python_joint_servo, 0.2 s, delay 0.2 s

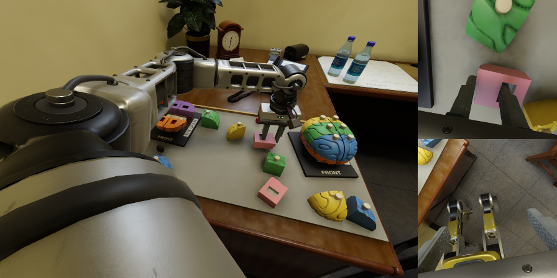R joints 136 48 -98 120 -50 98 -107, 299 -165 1103, 0 0 -100, 0 -100 0, 110. L joints 74 48 -82 82 -100 84 -100, 505 292 812, 0 0 -100, -73 68 0, 32. Torso joints 356. Base. Head 54 45. Camera 88 66 1231, 41 58 -71, 81 -58 0
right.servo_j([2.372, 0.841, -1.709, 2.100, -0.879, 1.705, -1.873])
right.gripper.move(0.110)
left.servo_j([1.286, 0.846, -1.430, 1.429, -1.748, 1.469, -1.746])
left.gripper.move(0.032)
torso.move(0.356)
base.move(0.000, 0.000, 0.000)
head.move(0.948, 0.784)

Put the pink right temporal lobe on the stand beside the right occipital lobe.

right.servo_j([2.372, 0.841, -1.709, 2.099, -0.878, 1.705, -1.873])
left.servo_j([1.365, 1.060, -1.394, 1.594, -1.667, 1.566, -1.350])
left.gripper.move(0.001)
